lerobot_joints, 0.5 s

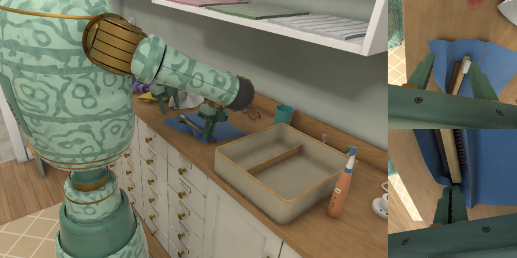R joints 69 23 -90 81 -129 102 -63, 418 -103 22, -29 1 -96, 96 0 -29, 2. L joints 73 34 -98 118 78 -93 26, 387 101 62, 22 -5 -97, 98 -2 22, 54. Torso joints 385. Base. Camera -200 -851 600, 52 70 -49, 81 -58 3
{"right_j1.pos": 68.8, "right_j2.pos": 22.5, "right_j3.pos": -90.2, "right_j4.pos": 80.7, "right_j5.pos": -129.3, "right_j6.pos": 102.0, "right_j7.pos": -62.9, "right_grip.pos": 2, "left_j1.pos": 72.5, "left_j2.pos": 34.1, "left_j3.pos": -98.4, "left_j4.pos": 118.1, "left_j5.pos": 78.4, "left_j6.pos": -92.8, "left_j7.pos": 26.3, "left_grip.pos": 49, "t1.pos": 385.4, "forward.pos": 0.0, "left.pos": 0.0, "turn_left.pos": 0.0}

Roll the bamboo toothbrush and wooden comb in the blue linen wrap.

{"right_j1.pos": 67.8, "right_j2.pos": 26.8, "right_j3.pos": -90.7, "right_j4.pos": 92.9, "right_j5.pos": -139.0, "right_j6.pos": 96.4, "right_j7.pos": -51.2, "right_grip.pos": 1, "left_j1.pos": 73.8, "left_j2.pos": 31.9, "left_j3.pos": -97.4, "left_j4.pos": 107.4, "left_j5.pos": 93.5, "left_j6.pos": -92.4, "left_j7.pos": 16.6, "left_grip.pos": 55, "t1.pos": 385.4, "forward.pos": 0.0, "left.pos": 0.1, "turn_left.pos": 0.0}
